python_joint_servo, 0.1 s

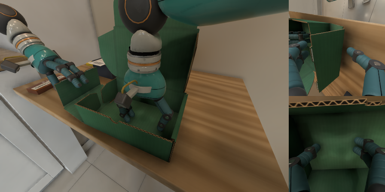R joints 88 21 -82 91 77 -80 12, 393 61 19, 1 0 -100, 22 97 1, 73, tips 0 -45 146, 12 45 146, -12 44 146. L joints 47 73 -45 86 120 -76 -90, 426 290 59, -14 -63 -76, 16 74 -65, 84, tips 0 31 145, 12 -70 144, -12 -70 144. Torso joints 472. Base. Head 12 35. Camera 192 18 241, 80 17 -57, 21 -98 0
right.servo_j([1.535, 0.363, -1.439, 1.580, 1.346, -1.390, 0.202])
right.gripper.move(0.073)
right.move_thumb(0.000, -0.045, 0.146)
right.move_index(0.012, 0.045, 0.146)
right.move_middle(-0.012, 0.044, 0.146)
left.servo_j([0.816, 1.266, -0.787, 1.508, 2.096, -1.322, -1.578])
left.gripper.move(0.084)
left.move_thumb(0.000, 0.031, 0.145)
left.move_index(0.012, -0.070, 0.144)
left.move_middle(-0.012, -0.070, 0.144)
torso.move(0.472)
base.move(0.000, 0.000, 0.000)
head.move(0.208, 0.610)

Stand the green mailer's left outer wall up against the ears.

right.servo_j([1.525, 0.353, -1.457, 1.565, 1.329, -1.382, 0.204])
right.gripper.move(0.082)
right.move_thumb(0.000, -0.048, 0.146)
right.move_index(0.012, 0.056, 0.147)
right.move_middle(-0.012, 0.046, 0.146)
left.servo_j([0.795, 1.228, -0.787, 1.515, 2.093, -1.291, -1.580])
left.gripper.move(0.088)
left.move_thumb(0.000, 0.031, 0.146)
left.move_index(0.012, -0.074, 0.143)
left.move_middle(-0.012, -0.075, 0.143)
torso.move(0.471)
